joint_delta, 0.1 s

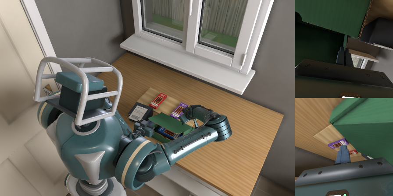R joints 99 31 -134 87 109 -21 -28, 558 -127 915, 31 41 -86, -92 37 -15, 0. L joints 58 13 -117 101 -20 -100 120, 453 22 900, 97 5 -25, -6 100 -6, 2. Torso joints 471. Base. Camera -254 -514 2021, 54 43 -72, 59 -81 -5

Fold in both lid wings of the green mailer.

R434453583393549381372500 L500500500501499499500498 B500500500
